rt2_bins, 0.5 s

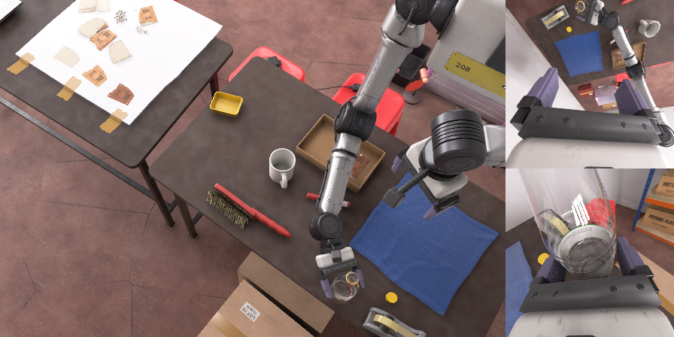R 640 -28 78, 61 75 -26, 78 -63 0, 81. L 541 -30 580, 1 -1 -100, -51 -86 1, 94. Camera 991 -92 1359, -36 -24 -90, -56 83 0

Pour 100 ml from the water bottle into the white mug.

0 128 128 128 128 128 128 52 128 128 128 128 128 128 0
